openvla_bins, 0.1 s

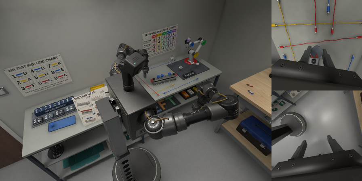R 479 185 1191, 7 72 69, 99 -15 5, 70. L 105 -166 1758, 8 72 69, -20 -67 71, 37. Base. Camera 1248, -7 -72 -69

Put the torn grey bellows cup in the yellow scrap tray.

128 128 128 128 128 128 163 128 128 128 128 128 128 65 123 128 129
